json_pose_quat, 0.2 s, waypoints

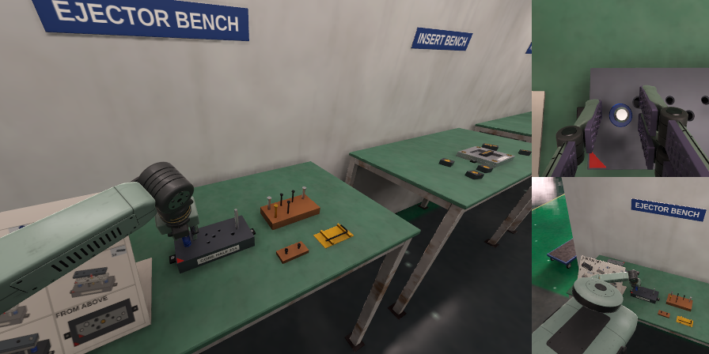R 695 81 90, 47 8 -88, 17 -99 0, 33. Base. Camera 243 -25 496, 84 -24 -49, -27 -96 0
{"arm": {"position": [0.695, 0.081, 0.090], "rotation": [0.019, -0.966, -0.082, -0.245], "gripper": 0.033}, "base": [0.000, 0.000, 0.000]}

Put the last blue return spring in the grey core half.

{"arm": {"position": [0.695, 0.081, 0.126], "rotation": [0.019, -0.966, -0.081, -0.245]}}
